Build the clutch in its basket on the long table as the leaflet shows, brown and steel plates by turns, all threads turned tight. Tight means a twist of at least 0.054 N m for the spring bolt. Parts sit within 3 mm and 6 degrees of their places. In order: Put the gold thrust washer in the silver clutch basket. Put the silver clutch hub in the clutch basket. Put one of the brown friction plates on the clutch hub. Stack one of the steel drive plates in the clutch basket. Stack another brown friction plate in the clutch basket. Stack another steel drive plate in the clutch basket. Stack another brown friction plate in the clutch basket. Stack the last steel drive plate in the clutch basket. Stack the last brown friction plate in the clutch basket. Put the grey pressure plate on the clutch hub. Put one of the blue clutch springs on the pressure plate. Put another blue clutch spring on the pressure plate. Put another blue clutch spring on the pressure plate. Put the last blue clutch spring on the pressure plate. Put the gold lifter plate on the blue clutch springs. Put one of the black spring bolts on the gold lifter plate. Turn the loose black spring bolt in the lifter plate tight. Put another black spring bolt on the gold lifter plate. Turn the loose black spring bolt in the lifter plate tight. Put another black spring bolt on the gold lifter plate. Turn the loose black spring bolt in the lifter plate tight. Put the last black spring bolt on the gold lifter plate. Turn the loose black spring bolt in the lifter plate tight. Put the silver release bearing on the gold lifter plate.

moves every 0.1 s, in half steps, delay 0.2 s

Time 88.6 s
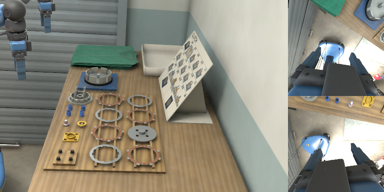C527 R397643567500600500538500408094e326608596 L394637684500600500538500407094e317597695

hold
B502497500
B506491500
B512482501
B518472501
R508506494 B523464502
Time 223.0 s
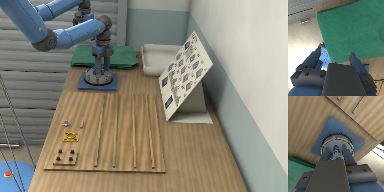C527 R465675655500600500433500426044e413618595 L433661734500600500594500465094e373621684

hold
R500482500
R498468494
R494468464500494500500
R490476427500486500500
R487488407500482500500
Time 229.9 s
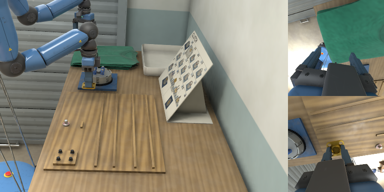C527 R456669616500600500504500400032e395632567 L433661734500600500594500465094e373621684

R510484609
R510484609
R508484607
R509486605
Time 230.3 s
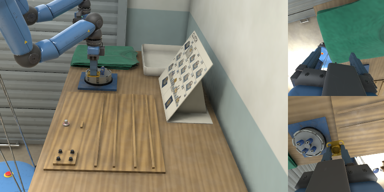C527 R459666640500600500504500400032e405626581 L433661734500600500594500465094e373621684

R509496595
R508508577
R504516544
R501518514
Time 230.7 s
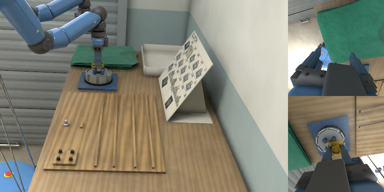C527 R460666660500600500504500400032e411618596 L433661734500600500594500465094e373621684

R500512498
hold
R500498498
hold
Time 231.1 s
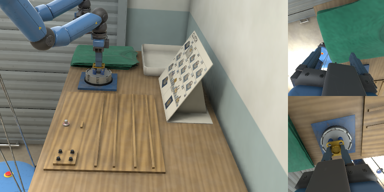C527 R460669660500600500504500400032e412618597 L433661733500600500594500465094e373621684

R500500500
R500504500
R500510498
R500512498
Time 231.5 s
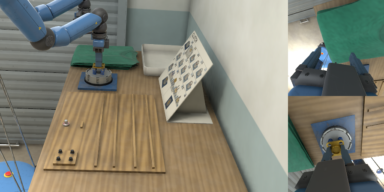C527 R460669660500600500504500400032e412618597 L433661734500600500594500465094e373621684

R500510500
R500506500
R500504500
hold
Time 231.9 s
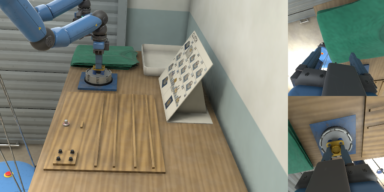C527 R461672660500600500504500400032e412618597 L433661734500600500594500465094e373621684

hold
R498500500500500500510
hold
hold
hold
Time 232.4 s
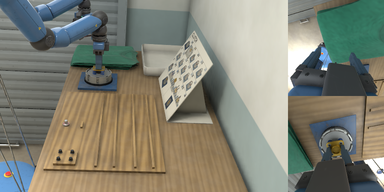C527 R460672660500600500504500400039e412618597 L433661734500600500594500465094e373621684

hold
hold
R500488500
R500476492500496500500
R500472460500484500500
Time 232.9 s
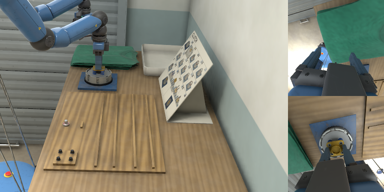C527 R460671660500600500504500400042e412618597 L433661734500600500594500465094e373621684

R498478424500470500500
R495488402500460500500
R494498392498458500500
R496504392498458500500
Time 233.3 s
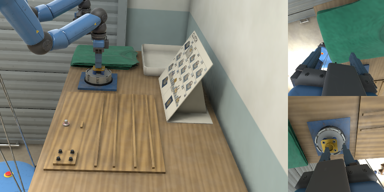C527 R460666649500600501520501402042e408624587 L433661734500600500594500465094e373621684

R496506392498456500500
R496508392498456500500
R496508392498456502500
R496508392500458502500
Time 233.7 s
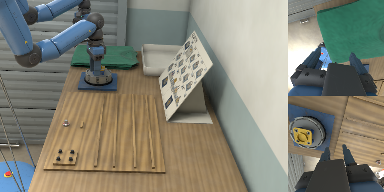C527 R459667625501600500551500414042e399630572 L433661734500600500594500465094e373621684

R496508390500458500500
R496508390498458498500
R496506392498458500500
R496506392498456500500
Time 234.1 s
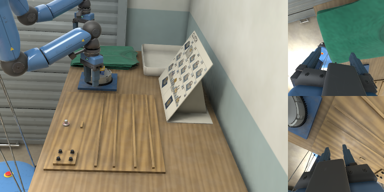C527 R458669598500600501579500438042e390633561 L433661734500600500594500465094e373621684

R496508392498456500500
R496508392498458500500
R496508392498458500500
R498506390498456500500
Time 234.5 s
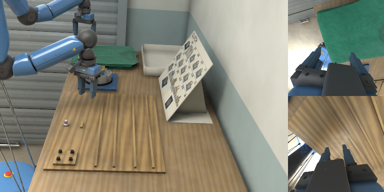C527 R457670574500600501594501467042e382633557 L433661734500600500594500465094e373621684

R498508390498456500500
R498508392498458498500
R496508392498458500500
R496506390498458500500
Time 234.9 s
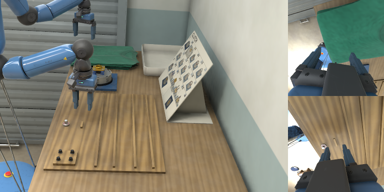C527 R456672553500600501600500496042e379633557 L433661734500600500594500465094e373621684

R498506390498458500500
R498508390498456500500
R498512392498458500500
R497518402498462500500
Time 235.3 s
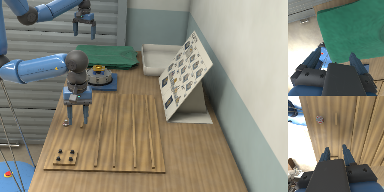C527 R455673526500600501595500532042e383633555 L433661734500600500594500465094e373621684

R498524420498466500500
R498528454498480500500
R501526484
R500516498
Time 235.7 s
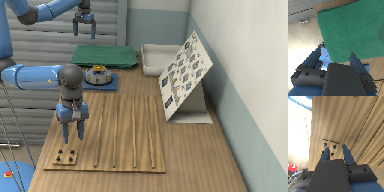C527 R454678510500600501585500553042e388633552 L433661733500600500594500465094e373621684

hold
hold
hold
R500512500500500500478
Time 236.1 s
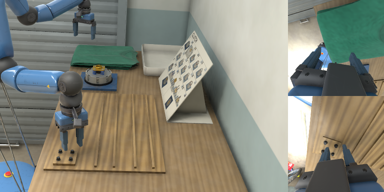C527 R454680509500600500584500554042e388633552 L433661734500600500594500465094e373621684

R500524500500498500500
R500524500
R500516500
R500508500
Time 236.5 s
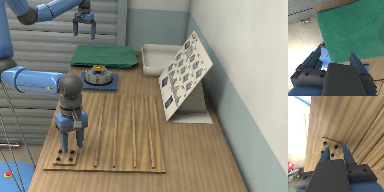C527 R454684509500600500584500554042e388633552 L433661734500600500594500465094e373621684

hold
hold
hold
hold
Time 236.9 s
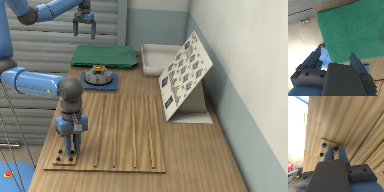C527 R454686509500600500584500554020e387633552 L433661734500600500594500465094e373621684

hold
R500500500500500500480
hold
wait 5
R500498500
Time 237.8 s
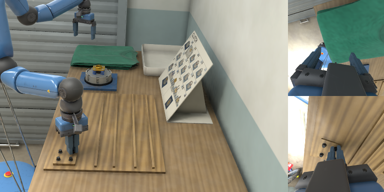C527 R454685509500600500584500554009e388633552 L433661734500600500594500465094e373621684

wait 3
R500476500
R500454506500498500500
R502454536500490500500
R504464570500480500500
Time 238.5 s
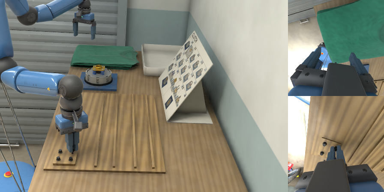C527 R455680510500600500584500555009e388633552 L433661734500600500594500465094e373621684

R505474590500474500500
R505484600502472500500
R507488602502472500500
R507490604502472500500
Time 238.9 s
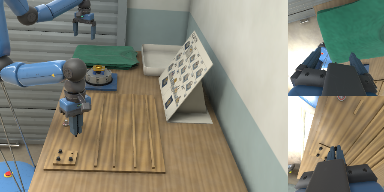C527 R456674531500600499570500571009e383633556 L433661734500600500594500465094e373621684

R507490602502472500500
R505490602502470500500
R505490604502470500500
R507488604502472500500
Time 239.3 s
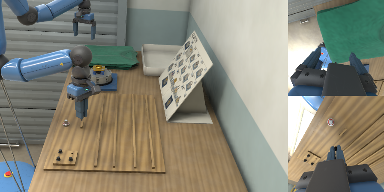C527 R457672551500600499555500583009e380633556 L433661734500600500594500465094e373621684

R509488603502472500500
R509490603502472500500
R507490604502472500500
R507488604500472500500
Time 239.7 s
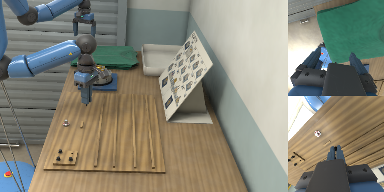C527 R459669574500600500536500593009e384633557 L433661734500600500594500465094e373621684

R507488604500472500500
R509490605502472500500
R509490605502472500500
R507488604502470500500
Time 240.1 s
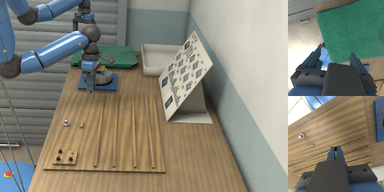C527 R460667597500600499515501599009e392632562 L433661734500600500594500465094e373621684

R507488602502472500500
R507488602502472500500
R507488602500472500500
R509488605500472500500
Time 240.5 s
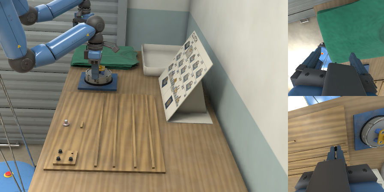C527 R462664620500600500493500600009e401629573 L433661734500600500594500465094e373621684

R509488605502472500500
R507490602502472500500
R507494602502472500500
R507496600502472500500
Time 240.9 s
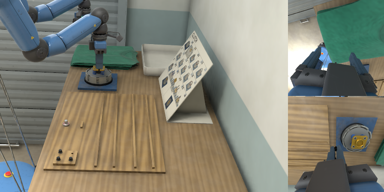C527 R463662643500600499471501596009e410623587 L433661734500600500594500465094e373621684

R505506590502474500500
R504516574502478500500
R502520542500488500500
R501520512
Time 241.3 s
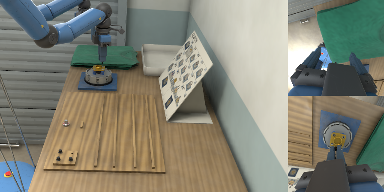C527 R465664664499600500452500588009e416614601 L433661734500600500594500465094e373621684

R500512498502500498500
hold
hold
hold
